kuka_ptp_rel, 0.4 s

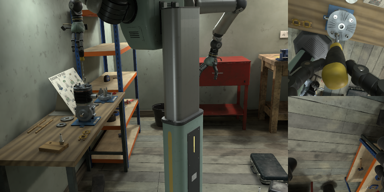R joints 84 137 -120 105 -44 7 6, 94 -634 202, 26 5 -96, 62 76 21, 117, tips 0 -68 145, 23 67 147, 0 67 147, -23 67 147. L joints 124 19 -116 100 -70 29 -61, 525 85 467, 1 -1 -100, 66 -75 1, 24, tips 0 21 144, 23 -78 145, 0 -21 146, -23 -78 145. Torso joints 921. Base. Camera -784 1033 596, 64 -72 -27, -76 -65 -5

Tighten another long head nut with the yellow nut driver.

R: PTP_REL {A1 -0.13, A2 0.09, A3 0.23, A4 0.13, A5 -0.12, A6 0.05, A7 0.06}
R: GRIP(117.7)
L: PTP_REL {A1 -0.53, A2 -1.25, A3 0.72, A4 -1.32, A5 -0.51, A6 0.19, A7 48.54}
L: GRIP(9.1)
SET_torso({t1 -1.2})
